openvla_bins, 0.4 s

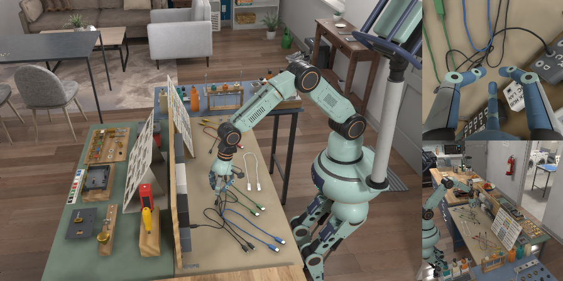R 30 198 1434, -15 88 44, -94 1 -34, 27, tips 0 -22 147, 18 11 147, -18 11 147. Base. Camera 1965, -2 -82 -57

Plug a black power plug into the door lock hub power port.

128 120 143 91 217 149 48 128 128 128 128 128 128 128 128 128 128 128 128
